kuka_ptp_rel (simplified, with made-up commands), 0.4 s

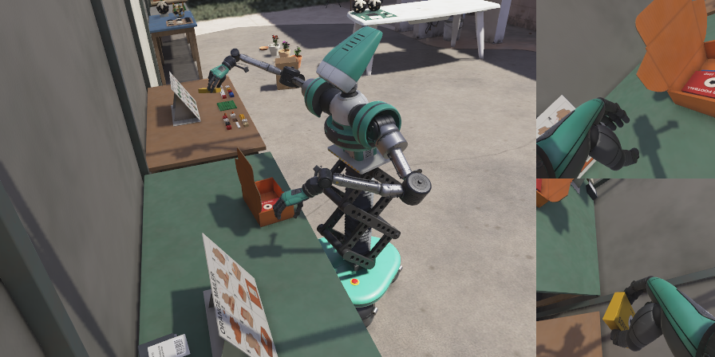R joints 5 93 25 49 123 -76 -89, 439 -714 373, 49 -22 -84, 71 66 25, 51, tips 16 12 124, 24 78 126, 7 77 125, -10 42 57, -22 41 53. L joints 10 62 -3 121 65 -55 3, 491 256 165, 19 -11 -98, -86 45 -22, 47, tips 15 -16 125, 21 -78 126, 4 -78 126, -13 -78 121, -28 -80 109. Torso joints 253. Base. Camera 1018 1419 1122, -31 -79 -53, -91 42 -8

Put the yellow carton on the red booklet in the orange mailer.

R: PTP_REL {A1 -1.40, A2 0.90, A3 -0.53, A4 -1.43, A5 2.31, A6 0.29, A7 -1.30}
R: GRIP(35.9)
L: PTP_REL {A1 0.43, A2 -0.06, A3 -0.39, A4 0.47, A5 -0.62, A6 -0.34, A7 0.68}
L: GRIP(46.4)
SET_base({forward -9.3, left -14.1, turn_left -3.02})
